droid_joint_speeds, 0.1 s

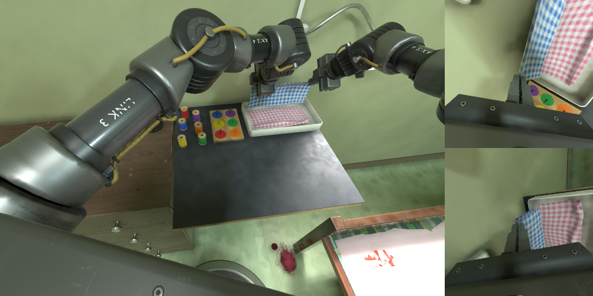R joints 98 12 -118 46 -36 10 -154, 842 -172 149, 61 24 -76, -71 -27 -65, 2. L joints 101 -16 -123 42 -67 -7 82, 760 35 151, 61 24 -75, -70 -27 -66, 3. Torso joints 673. Base. Camera 125 17 562, 60 14 -78, 23 -97 0

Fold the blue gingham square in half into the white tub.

[-0.24, -0.24, -0.11, -0.58, 0.14, 0.25, -0.09, 1.00, -0.28, -0.04, 0.14, -0.40, 0.09, -0.17, -0.34, 0.95, -0.023, 0.000, 0.000, 0.00]
